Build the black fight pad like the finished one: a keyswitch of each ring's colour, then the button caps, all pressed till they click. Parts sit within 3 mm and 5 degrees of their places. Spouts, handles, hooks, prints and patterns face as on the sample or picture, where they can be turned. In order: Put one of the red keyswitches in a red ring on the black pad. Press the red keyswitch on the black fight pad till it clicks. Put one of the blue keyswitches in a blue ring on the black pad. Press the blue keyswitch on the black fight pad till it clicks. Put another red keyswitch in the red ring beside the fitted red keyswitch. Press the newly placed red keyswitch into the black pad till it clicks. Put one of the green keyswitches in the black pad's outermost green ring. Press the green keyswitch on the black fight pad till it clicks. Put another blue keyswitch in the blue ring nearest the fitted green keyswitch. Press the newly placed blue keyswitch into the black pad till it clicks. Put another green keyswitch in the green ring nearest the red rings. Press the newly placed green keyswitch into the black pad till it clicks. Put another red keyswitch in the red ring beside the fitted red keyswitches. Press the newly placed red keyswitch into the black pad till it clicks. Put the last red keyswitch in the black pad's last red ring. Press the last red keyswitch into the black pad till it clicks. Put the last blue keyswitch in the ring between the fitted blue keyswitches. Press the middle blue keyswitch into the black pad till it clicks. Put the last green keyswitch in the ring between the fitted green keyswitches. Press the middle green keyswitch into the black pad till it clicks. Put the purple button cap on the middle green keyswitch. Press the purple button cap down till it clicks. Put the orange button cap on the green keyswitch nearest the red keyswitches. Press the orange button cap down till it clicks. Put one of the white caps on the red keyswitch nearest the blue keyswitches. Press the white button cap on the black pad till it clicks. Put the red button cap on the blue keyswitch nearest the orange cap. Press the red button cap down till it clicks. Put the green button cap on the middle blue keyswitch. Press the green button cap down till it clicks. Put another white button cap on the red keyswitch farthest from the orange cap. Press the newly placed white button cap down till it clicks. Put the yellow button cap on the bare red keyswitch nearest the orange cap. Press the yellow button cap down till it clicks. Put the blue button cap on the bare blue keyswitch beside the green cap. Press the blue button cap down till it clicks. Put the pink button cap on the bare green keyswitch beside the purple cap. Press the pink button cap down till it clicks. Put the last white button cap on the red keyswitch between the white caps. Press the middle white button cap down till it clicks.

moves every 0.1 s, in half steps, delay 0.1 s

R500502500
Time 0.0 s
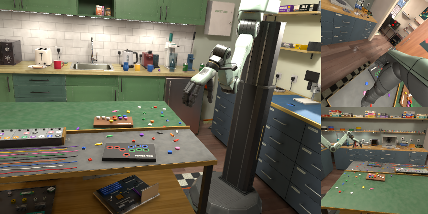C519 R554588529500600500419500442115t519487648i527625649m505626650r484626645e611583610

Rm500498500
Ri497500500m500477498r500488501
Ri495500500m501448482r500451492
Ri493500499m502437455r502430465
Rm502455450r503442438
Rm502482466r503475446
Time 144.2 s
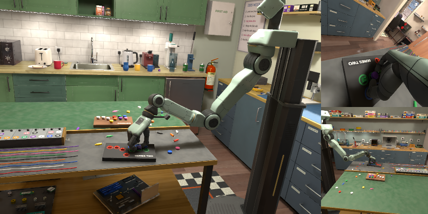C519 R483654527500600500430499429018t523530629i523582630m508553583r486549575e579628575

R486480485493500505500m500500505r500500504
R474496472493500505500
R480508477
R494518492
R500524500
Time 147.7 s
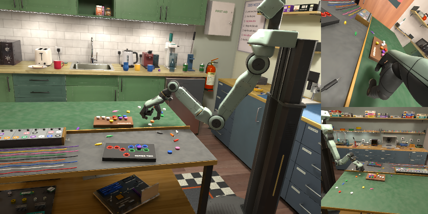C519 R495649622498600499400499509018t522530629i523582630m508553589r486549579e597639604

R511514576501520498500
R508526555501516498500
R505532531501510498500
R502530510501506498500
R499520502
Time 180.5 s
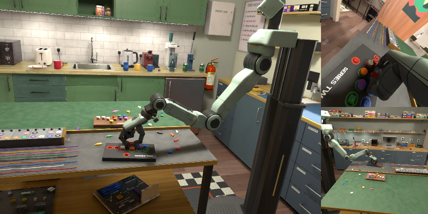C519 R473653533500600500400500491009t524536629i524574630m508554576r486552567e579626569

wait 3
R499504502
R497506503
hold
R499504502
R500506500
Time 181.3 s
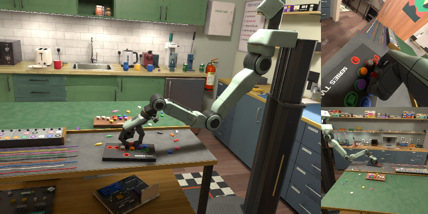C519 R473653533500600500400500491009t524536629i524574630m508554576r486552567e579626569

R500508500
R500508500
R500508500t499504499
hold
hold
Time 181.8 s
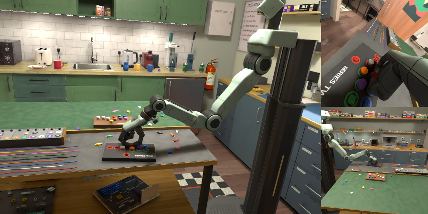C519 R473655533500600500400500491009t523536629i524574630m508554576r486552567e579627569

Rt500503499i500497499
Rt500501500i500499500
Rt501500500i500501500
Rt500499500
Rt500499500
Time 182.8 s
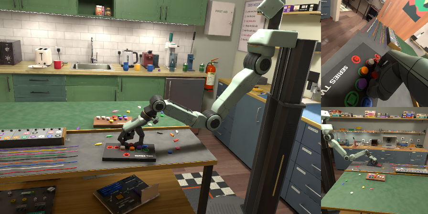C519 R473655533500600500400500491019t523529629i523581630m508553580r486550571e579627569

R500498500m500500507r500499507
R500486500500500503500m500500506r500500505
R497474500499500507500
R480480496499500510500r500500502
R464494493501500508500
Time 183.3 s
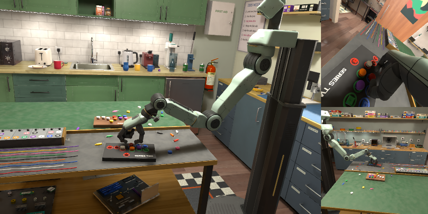C519 R471650533495600500401495491017t522531628i523581630m508552589r486549579e579626569

R471508493499500504500
R489518498
R502524501
R504532501t500500501i500500501
R503544503
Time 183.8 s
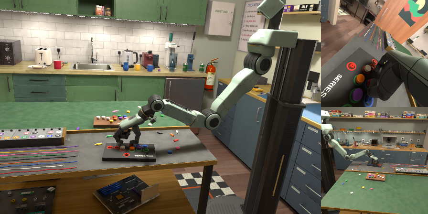C519 R467652532493600499401493491015t522533626i523582630m508552589r486549579e577625569

R502552501
R500550503t501497504
hold
R497548503t501494507
hold
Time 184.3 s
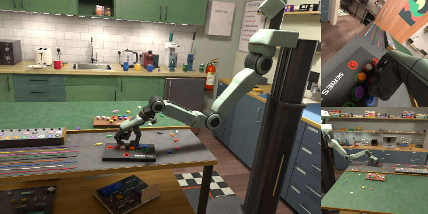C519 R468653532493600499401493491013t522534623i523582631m508552589r486549579e578625569

R496542502t501493508
R496516502t501492509
R498488506t501492509
R508484533502502501500t501491508
R523488565500504503500
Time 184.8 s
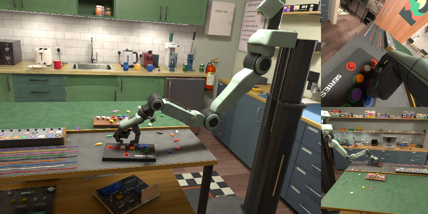C519 R468651535494600500401494492021t523527633i523582631m508552589r486549579e577626570

R534492588500506500500t500501499
R535498600500506500500t499505496
R532504600501508498500t499505495
R532506600500508497500
R534502601500506497500t500502498
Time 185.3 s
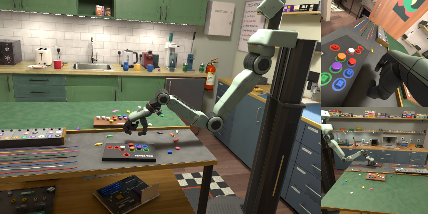C519 R477650561494600499400494498018t522530629i523582631m508552589r486549579e586634581

R535502603501506498500
R535502603501508496500
R534504601501508496500
R534502601501508498500
R534502601501508498500
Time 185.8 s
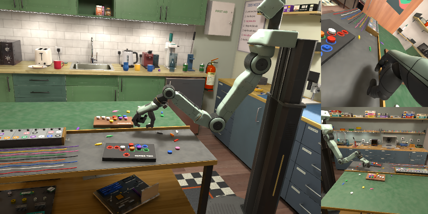C519 R487649589495600500400495505016t522531628i523582631m508552589r486549579e594638592

R535502600500508497500
R534504601500508497500
R534504601501508498500
R534502598503506497500
R534502598501506496500
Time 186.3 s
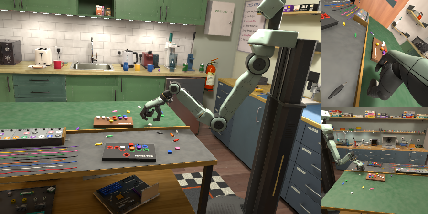C519 R497649616497600500401497512016t522531628i523582631m508552589r486549579e600640601

R534502601500508497500
R534502601501508498500
R534502601501508498500
R534502601500508497500
R534502601500508497500
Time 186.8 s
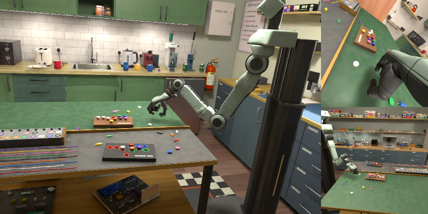C519 R506649644499600500402499519016t522531628i523582631m508552589r486549579e602640610

R532502597501508498500
R532506591501506498500
R526514576501506498500
R521524558
R511530533501502498500
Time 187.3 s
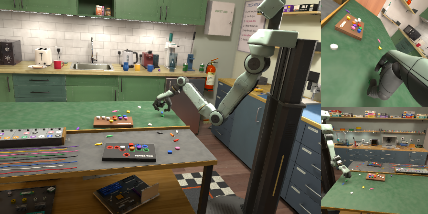C519 R514652667500600500403500524016t522531628i523582631m508552589r486549579e603638618

R504530514
R502522501500502500500
R500514497
R498508499
hold
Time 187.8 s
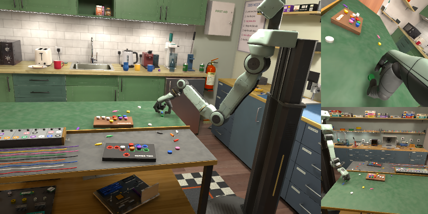C519 R515657668500600499403500525016t522531628i523582631m508552589r486549579e605639618

R500502500
hold
hold
R500516500
R499530502i500498500
R500530500t500504501i500495500
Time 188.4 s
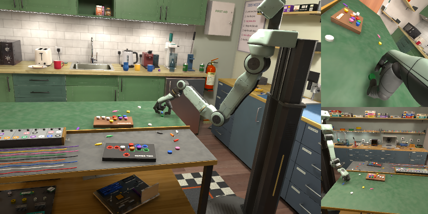C519 R514660669500600500403500525016t522531628i523581631m508552589r486549579e606640617

R500522500i501495500
R500512500t500504500i501495500
Ri501495500
R501506498t500498499i500499500
Rt500500499i500498499m500500499r500500499
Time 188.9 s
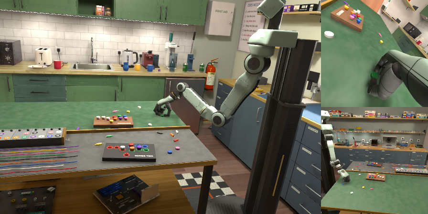C519 R514662669500600500403500525010t522534629i524575631m508552589r486549579e607640616

Rt500503498i500497498m500500496r500500496
hold
Rt501504499i501496499m500500496r500500496
R500504500m500500496r500500497
R500502500m500500496r500500497
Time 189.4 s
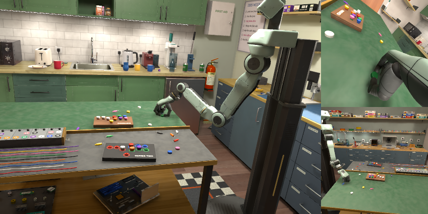C519 R515662669500600500403500525009t523536628i524574630m508552583r486549574e607640616

R500486500t500504499i500495499m500500496r500501497
R498466496m500500496r500501497
R492446472
R486440446500502500500m500501497r500501497
R481458422
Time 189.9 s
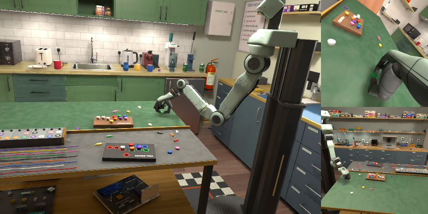C519 R513652663499600500403499526009t523536629i524574630m508553578r486550570e604639616

R476484402
R475500395501502498500m500501499r500501499
R475504395
R475504395498502499500
R475502395497502500500
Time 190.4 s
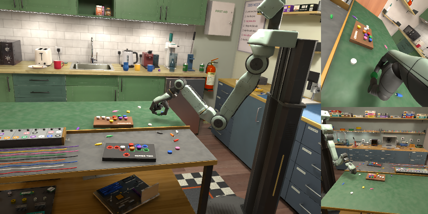C519 R506649635500600501404500528009t523536629i524574630m508554576r486551568e603641605

R475502395
R475502395499502502500
R475502395
R475502395
R475502395500502500500
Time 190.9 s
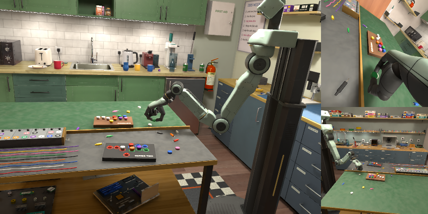C519 R499649606500600500404500529009t523536629i524574630m508554576r486551568e601641595

R475502395
R475502395
R475502395497502500500
R475502395
R476502397500502500500
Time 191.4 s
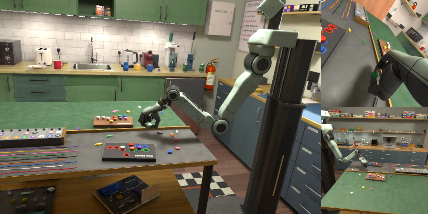C519 R492649577500600500405500531009t523536629i524574630m508554576r486551568e594638584

R475502395
R475502395
R475502398499502502500
R476502402
R480502413
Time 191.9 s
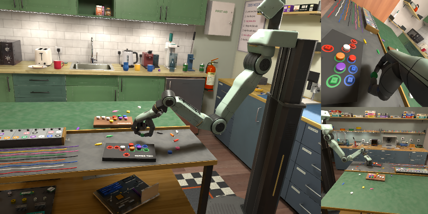C519 R485650549500600501406500533009t523536629i524574630m508554576r486551568e587632571

R484502430
R490506454500502500500
R494512473
R496514489
R498512499
